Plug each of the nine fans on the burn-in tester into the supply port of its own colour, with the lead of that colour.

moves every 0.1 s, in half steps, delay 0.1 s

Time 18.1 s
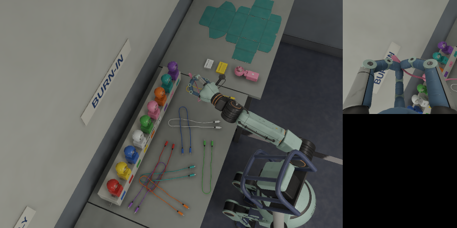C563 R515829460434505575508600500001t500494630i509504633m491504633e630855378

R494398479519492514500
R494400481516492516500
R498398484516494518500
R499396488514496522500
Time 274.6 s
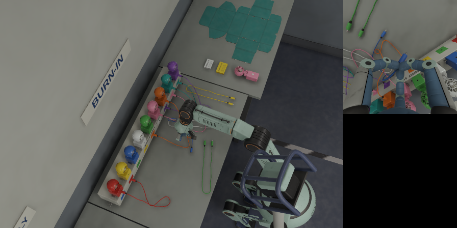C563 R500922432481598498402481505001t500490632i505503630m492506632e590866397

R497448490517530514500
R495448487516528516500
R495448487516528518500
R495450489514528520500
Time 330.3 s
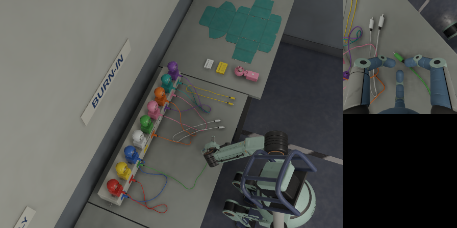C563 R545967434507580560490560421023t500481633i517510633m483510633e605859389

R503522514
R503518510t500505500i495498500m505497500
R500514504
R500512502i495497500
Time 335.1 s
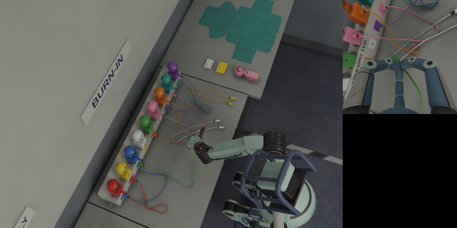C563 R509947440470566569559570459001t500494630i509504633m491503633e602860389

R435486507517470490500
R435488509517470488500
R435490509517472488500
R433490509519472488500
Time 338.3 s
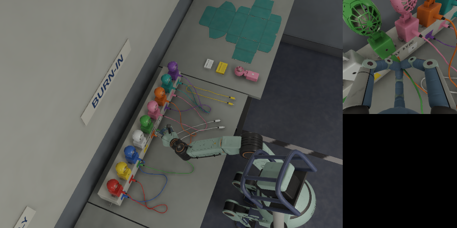C563 R472943446449552569580559515001t500494630i509504633m491503633e581870392

R487496505494500495500
R485494507491500493500
R485494507493500493500
R487500505496500498500
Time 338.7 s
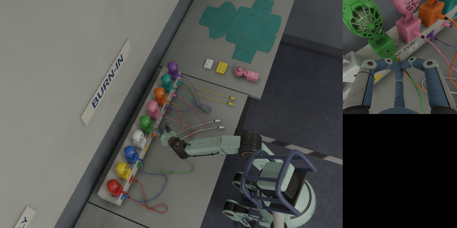C563 R470942447451557566582556512001t500494630i509504633m491503633e579871393

R489506505
R492508503
R494508503
R494502503
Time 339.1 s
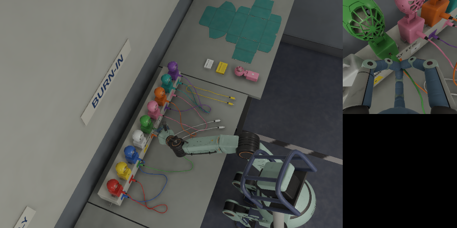C563 R468943448451557566582556512001t500494630i509504633m491503633e577873394

R492498503
R492498503
R490498503
R487498505
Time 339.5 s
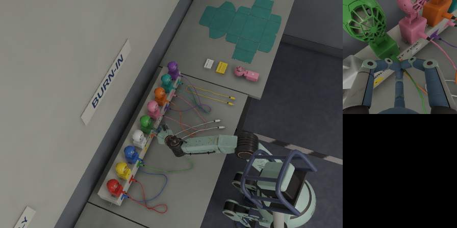C563 R466943449451557566582556512001t500494630i509504633m491504633e576873394

R487500505
R485500507
R485500509t500505497
R487502507m515492489
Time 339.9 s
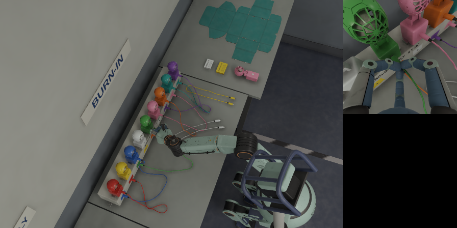C563 R465943449452558566582556512001t500495630i509505633m491505633e575874394

hold
R496502502
R502502500
R506502499
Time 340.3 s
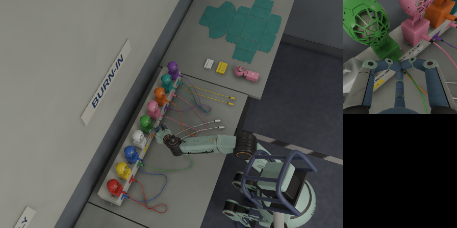C563 R465943449451557566582556512001t500495630i509505633m491504633e575874394

R508500497
R506500499
R502500500t500507496m515493488
R500500500i485493489
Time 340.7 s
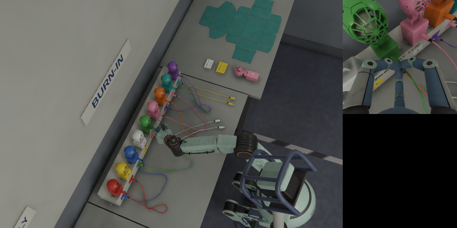C563 R465943449451557566582556512000t500494631i509503633m491503634e575874394

hold
Ri485493488
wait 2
Rt500502497i490496491m510496491
Rt500494500i500502496m500502496
Rt500488502i508506499m493506499
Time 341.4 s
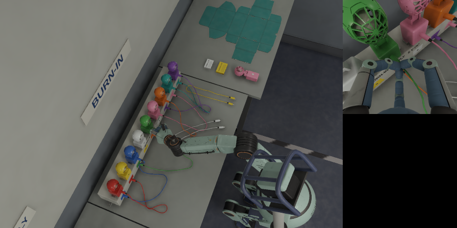C563 R465943449451557566582556512001t500493630i509503633m491503633e575874394

Rt500488503i509507500m491507499
Rt500492502i509506501m491507501
Ri504503501m496503501
Ri501501500
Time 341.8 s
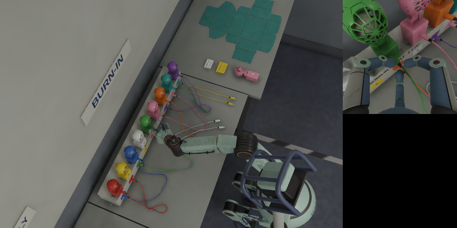C563 R465943449451557566582556512023t500481633i517510633m483510633e575874394

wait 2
R504498496
R516490484
R531480473498502500500
R540478478491512505500
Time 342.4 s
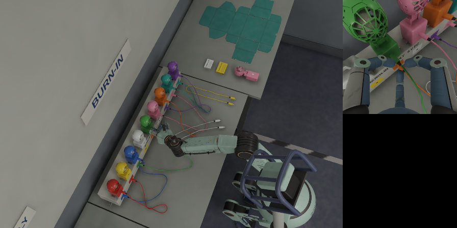C563 R468942447451557566582556512023t500481633i517510633m483510633e579871393

R543484488485522511500
R545490495482528514500
R544492500484530515500
R542496504485532513500
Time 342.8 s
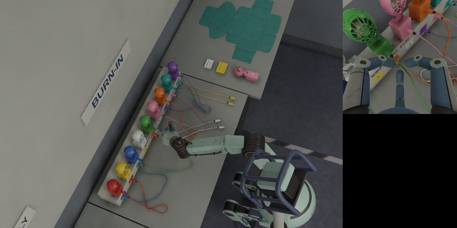C563 R478938444457560567577563492023t500481633i517510633m483510633e585867391

R539498508485532511500
R541500510485532511500
R541500510487532511500
R539502510487532511500
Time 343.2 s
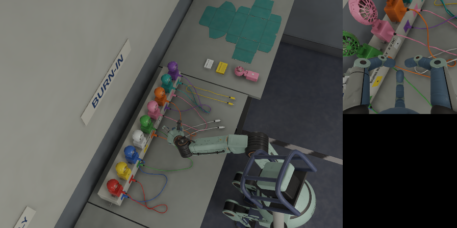C563 R488938446470565569565568465023t500481633i517510633m483510633e588866391

R537504512487532511500
R539504514489534511500
R539504514491534509500
R537506516491534509500
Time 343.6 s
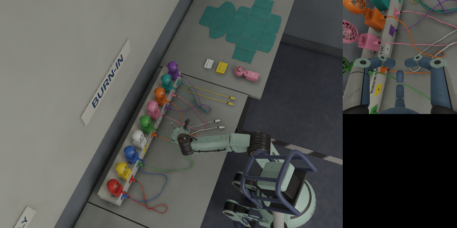C563 R496939449480569570550568447023t500481633i517510633m483510633e589865392

R537506516489534511500
R537506516491534509500
R537506516493534509500
R535508516493534509500
